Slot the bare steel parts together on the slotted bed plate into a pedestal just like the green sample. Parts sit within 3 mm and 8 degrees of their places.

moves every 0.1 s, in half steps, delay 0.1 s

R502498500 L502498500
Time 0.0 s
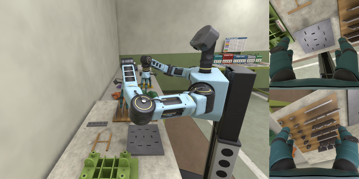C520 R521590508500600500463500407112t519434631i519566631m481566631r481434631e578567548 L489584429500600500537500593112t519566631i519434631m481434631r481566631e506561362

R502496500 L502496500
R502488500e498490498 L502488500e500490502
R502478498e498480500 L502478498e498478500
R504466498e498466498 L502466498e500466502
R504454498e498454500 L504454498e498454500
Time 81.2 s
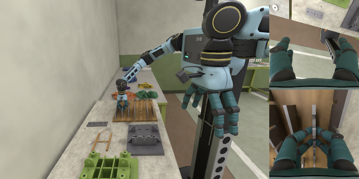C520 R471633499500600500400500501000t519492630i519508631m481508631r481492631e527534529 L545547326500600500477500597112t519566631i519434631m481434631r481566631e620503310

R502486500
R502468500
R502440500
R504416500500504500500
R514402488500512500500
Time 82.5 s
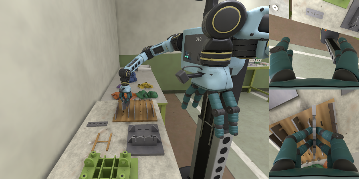C520 R481610486499600500407499538000t519493630i519508631m481508631r481493631e529525538 L545547326500600500477500597112t519566631i519434631m481434631r481566631e620503310

R546494437500550500500
R546496439500550500500
R546498437500550500500
R546500439500550500500
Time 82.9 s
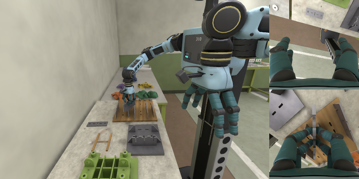C520 R488609475499600501421499562000t519493630i519508631m481508631r481492631e528528535 L545547326500600500477500597112t519566631i519434631m481434631r481566631e620503310

R546500437500548500500
R546500439500548500500
R548502439498548500500t500523486m500464471
R548504439500550500500
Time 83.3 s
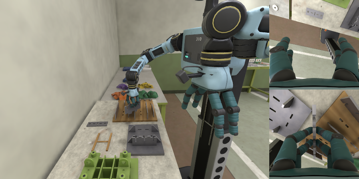C520 R494610465499600501441498580000t519493630i519508631m481508631r481493631e526531531 L545547326500600500477500597112t519566631i519434631m481434631r481566631e620503310

R546508439500550500500
R546512439500550500500
R546518439500550500500
R546526439500550500500
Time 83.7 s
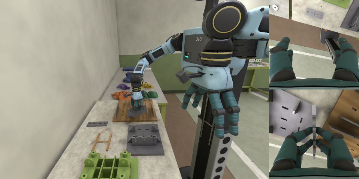C520 R501611455500600502465498594000t519492630i519508631m481508631r481492631e525536525 L545547326500600500477500597112t519566631i519434631m481434631r481566631e620503310

R546538441500550500500
R541548447500542500500
R533556459500534500500
R523554473500522500500
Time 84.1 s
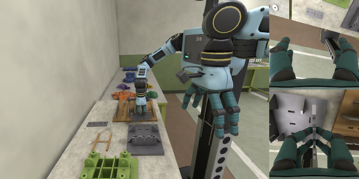C520 R508617446500600502491498600000t519492630i519508631m481508631r481492631e525543517 L545547326500600500477500597112t519566631i519434631m481434631r481566631e620503310

R514546488
R508532498
R504516500498502502500
hold
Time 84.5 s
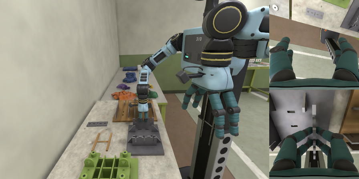C520 R511626442501600503500497600000t519492630i519508631m481508631r481492631e526547512 L545547326500600500477500597112t519566631i519434631m481434631r481566631e620503310

hold
hold
hold
hold
R500498504
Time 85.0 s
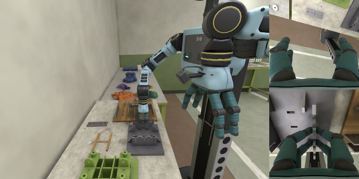C520 R511627442500600502501498600000t519492630i519508631m481508631r481492631e526548512 L545547326500600500477500597112t519566631i519434631m481434631r481566631e620503310

hold
hold
R502496504
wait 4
R502500504
R502502504
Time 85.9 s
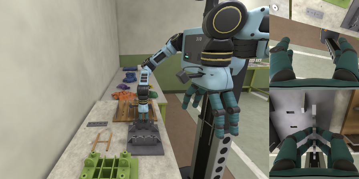C520 R511627442500600502501498600000t519492630i519508631m481508631r481492631e526548512 L545547326500600500477500597112t519566631i519434631m481434631r481566631e620503310

R502506504
R502508502
R502510502t500523487r500536471
R502512502
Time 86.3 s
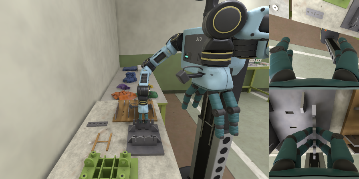C520 R511628442500600502501498600000t519492630i519508631m481508631r481492631e527548512 L545547326500600500477500597112t519566631i519434631m481434631r481566631e620503310

R502512502
R502512502
R502512502
R500512502500500500500
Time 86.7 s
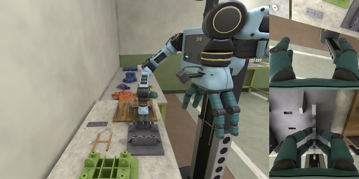C520 R511631442500600502501498600000t519492630i519508631m481508631r481492631e527549511 L545547326500600500477500597112t519566631i519434631m481434631r481566631e620503310

R502512502
R502510502
R502506502
hold
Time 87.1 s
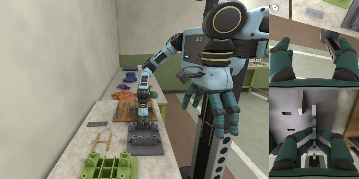C520 R511633442500600502501498600000t519492630i519508631m481508631r481492631e527550511 L545547326500600500477500597112t519566631i519434631m481434631r481566631e620503310

hold
Rt500521488i500465474m500465472r500535473
R502502502t500511495i500481490m500481489r500519489
Rt500499500i500501500m500501500r500499500
Rt500498500i500502500m500502500r500498500
Rt500496500i500504500m500504500r500496500
Rt500492500i500507500m500507500r500492500
Rt500492501i500508500m500508500r500492500
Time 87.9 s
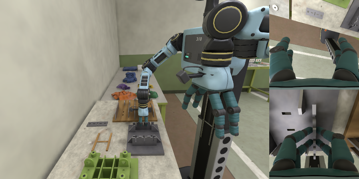C520 R511633442500600502501498600005t519490630i519511631m481511631r481490631e528550510 L546547326500600500477500597112t519566631i519434631m481434631r481566631e620503310

Rt500495501i500505500m500505500r500494500
Rr500498500
R502486504
R500468504
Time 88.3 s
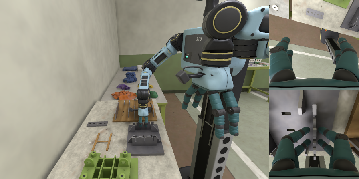C520 R511633442500600502501498600018t519483631i519517631m481517631r481483631e528550510 L545547326500600500477500597112t519566631i519434631m481434631r481566631e620503310

R500442504500502500500
R500418506500504500500
R504408518500514498500e485464534
R507410536500526498500
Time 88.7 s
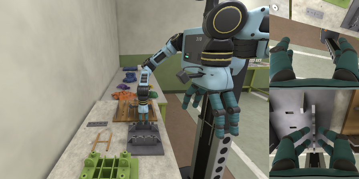C520 R511626442500600502502498600018t519483631i519517631m481517631r481483631e526547513 L545547326500600500477500597112t519566631i519434631m481434631r481566631e620503310

R511426552500538498500
R514446562500546500500
R514464566500550500500
R514476566500552500500
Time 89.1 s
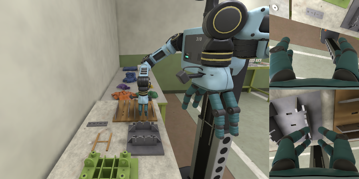C520 R512613449500600501519499598018t519483631i519517631m481517631r481483631e527542521 L545547326500600500477500597112t519566631i519434631m481434631r481566631e620503310

R512486566500552498500
R512490566500550498500
R512496566500550500500
R514498566500550500500
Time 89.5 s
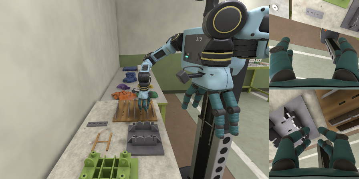C520 R514610459501600501545499589018t519483631i519517631m481517631r481483631e531539531 L545547326500600500477500597112t519566631i519434631m481434631r481566631e620503310

R514500566500550500500
R514500564500550500500
R514504566502550500500
R514504564500550500500
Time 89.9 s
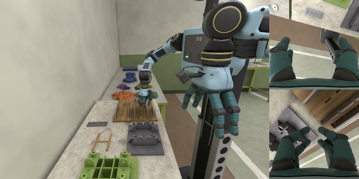C520 R516610469501600500568499573018t519483631i519517631m481517631r481483631e537535539 L545547326500600500477500597112t519566631i519434631m481434631r481566631e620503310

R512508564500550500500
R514510564500550500500
R512512566500552500500
R514514566500552500500
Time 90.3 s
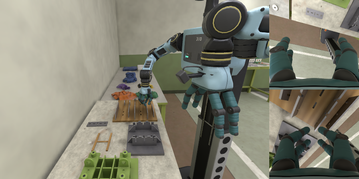C520 R518611479501600500585499552018t519483631i519517631m481517631r481483631e542530546 L545547326500600500477500597112t519566631i519434631m481434631r481566631e620503310

R514518564500550500500
R514524564500550500500
R514538564502550500500
R514552564502550500500
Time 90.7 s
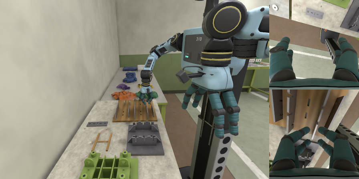C520 R520614489501600499597500526018t519483631i519517631m481517631r481483631e548525551 L545547326500600500477500597112t519566631i519434631m481434631r481566631e620503310

R511566554502542500500
R509576540500530500500
R507572522
R504562510500508502500
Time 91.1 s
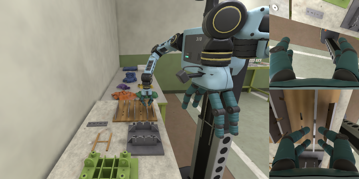C520 R521624497501600500600499502018t519483631i519517631m481517631r481483631e550524552 L545547326500600500477500597112t519566631i519434631m481434631r481566631e620503310

R504542504
R502524502
hold
hold
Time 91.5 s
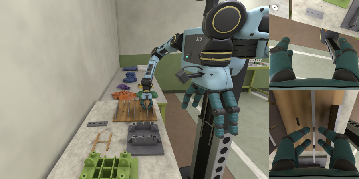C520 R521632499500600500600500498018t519483631i519517631m481517631r481483631e550529551 L545547326500600500477500597112t519566631i519434631m481434631r481566631e619503310

hold
Rt500501500i500499500m500499500r500501500
Rt500505500i500495500m500495500r500505500
hold
Rt500505500i500495500r500505500
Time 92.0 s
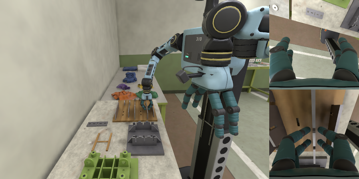C520 R521632499500600500600500498014t519485631i519515631m481515631r481485631e550529551 L545547326500600500477500597112t519566631i519434631m481434631r481566631e620503310

Rt500505500i500495500m500495500r500505500
Rt500505500i500495500r500505500
Rt500505500i500495500m500495500r500505500
Rt500501500i500499500m500495500r500505500
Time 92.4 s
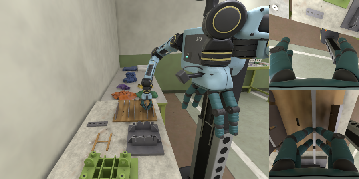C520 R521632499500600500600500498003t519491632i519510631m481510631r481490631e550529551 L545547326500600500477500597112t519566631i519434631m481434631r481566631e620503310

Rt500507496i500490495m500490495r500510495
Rt500517490i500475485m500475485r500524485
Rt500526483i500463473m500464473r500535473
Ri500463472m500464472r500536472
Rr500535473
R502486502
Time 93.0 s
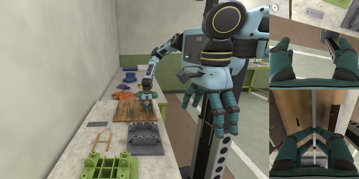C520 R521633499500600500600500499000t519493630i519508630m481508630r481493630e550529551 L545547326500600500477500597112t519566631i519434631m481434631r481566631e620503310

R502470502
R502444500
R502420498
R499400480
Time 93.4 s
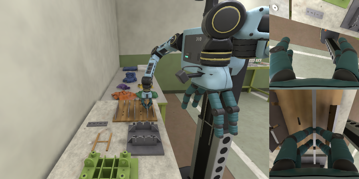C520 R521628499500600500600500498000t519493630i519508630m481508630r481493630e550527552 L545547326500600500477500597112t519566631i519434631m481434631r481566631e620503310

R497394454
R496404422
R495424396e459534469
R495446376500500498500
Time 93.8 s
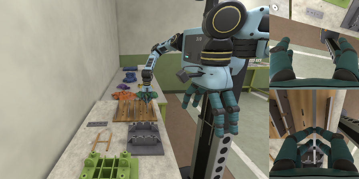C520 R521612491500600500600500498000t519493630i519508630m481508630r481493630e550522553 L545547326500600500477500597112t519566631i519434631m481434631r481566631e620503310

R494464366
R498478362
R502486362
R506490360498500498500
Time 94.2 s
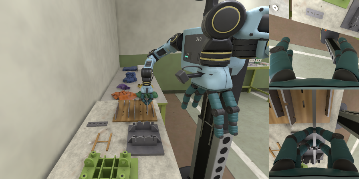C520 R519607471501600501600499498000t519493630i519508630m481508630r481493630e541533544 L545547326500600500477500597112t519566631i519434631m481434631r481566631e619503310

R508492360
R512494360
R514498362
R516504368
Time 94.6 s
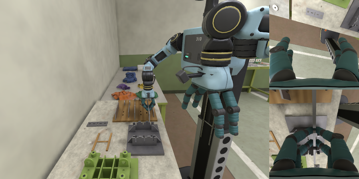C520 R520607448502600500600498498000t519493630i519508630m481508630r481493630e532545526 L545547326500600500477500597112t519566631i519434631m481434631r481566631e620503310

R517512380
R515520400
R514528422
R511530448
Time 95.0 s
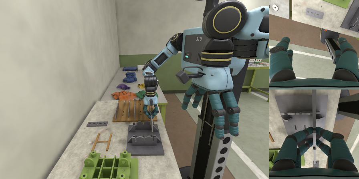C520 R522610429502600501600498498000t519493630i519508630m481508630r481493630e529552507 L545547326500600500477500597112t519566631i519434631m481434631r481566631e620503310

R507528472498500500500
R504520488
R502512498t500523486i500463472m500464472
hold
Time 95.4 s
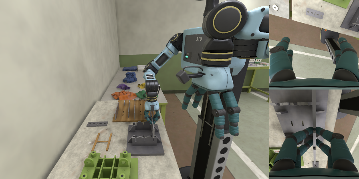C520 R523615424502600500600498498000t519493630i519508630m481508630r481493630e529554500 L545547326500600500477500597112t519566631i519434631m481434631r481566631e620503310

hold
hold
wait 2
R500498504
R498502504500498500500
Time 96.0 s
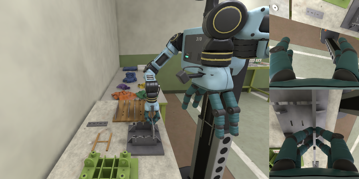C520 R523615423502600500600498498000t519493630i519508630m481508630r481493630e530555500 L545547326500600500477500597112t519566631i519434631m481434631r481566631e620503310

R498506504
R500510502
R502510502
R502512502
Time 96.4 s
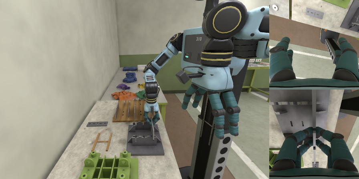C520 R523617424502600500600498499000t519493630i519508630m481508630r481493630e530555500 L545547326500600500477500597112t519566631i519434631m481434631r481566631e620503310

R502510502
R502512502
R502510504
R502512504
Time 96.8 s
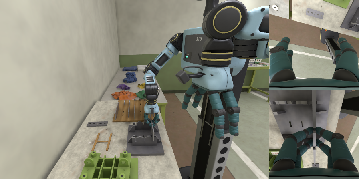C520 R523619423502600500600498499000t519493630i519508630m481508630r481493630e530555499 L545547326500600500477500597112t519566631i519434631m481434631r481566631e620503310

R502510502
R502512502
R502510502
R504512502
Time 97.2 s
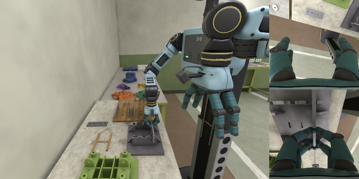C520 R523622424502600500600498499000t519493630i519508630m481508630r481493630e531556499 L545547326500600500477500597112t519566631i519434631m481434631r481566631e620503310

R504510502
R504512502
R502510502498500502500
R502512502
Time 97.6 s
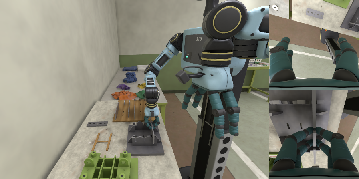C520 R523624424502600500600498499000t519493630i519508630m481508630r481493630e531556499 L545547326500600500477500597112t519566631i519434631m481434631r481566631e620503310

R502510504
R502512504
R502510502
R502512502
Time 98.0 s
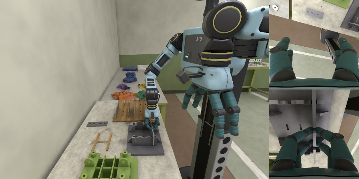C520 R523627424502600500600498499000t519493630i519508630m481508630r481493630e532557499 L545547326500600500477500597112t519566631i519434631m481434631r481566631e620503310

R502510502
R502512502
R502510502
R502510502
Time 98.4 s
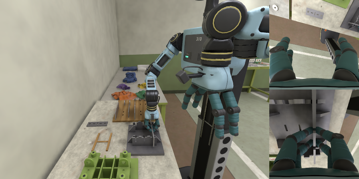C520 R523629424502600500600498499000t519493630i519508630m481508630r481493630e533557498 L545547326500600500477500597112t519566631i519434631m481434631r481566631e620503310

R502510502
R500512502t500522487i500463471m500464471r500535472
R500512502
R502508502
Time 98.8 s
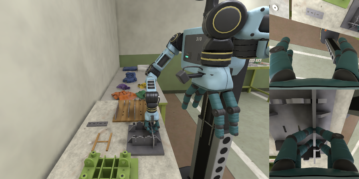C520 R523632424502600500600498499000t519493630i519508630m481508630r481493630e533558497 L545547326500600500477500597112t519566631i519434631m481434631r481566631e620503310

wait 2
Rt500521488i500465473m500465473r500534474
R502502502t500511495i500481490m500481490r500518490
Rt500499500i500501500m500501500r500499500
Rt500498500i500502500m500502500r500498500
Rt500496500i500504500m500504500r500496500
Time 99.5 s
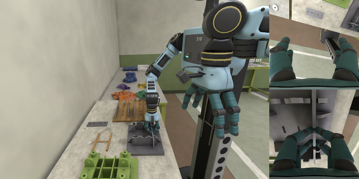C520 R523632424502600500600498499001t519492630i519509631m481509630r481492631e533558497 L545547326500600500477500597112t519566631i519434631m481434631r481566631e620503310

Rt500493500i500507500m500507500r500493500
Rt500492500i500508500m500508500r500492500
R500498504t500495500i500505500m500505500r500494500
Rr500497500
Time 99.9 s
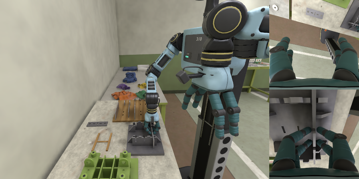C520 R523633423502600500600498499014t519485630i519515631m481515631r481485631e533558497 L545547326500600500477500597112t519566631i519434631m481434631r481566631e620503310

R500486504
R502470502t500500501
R500442506
R496418512
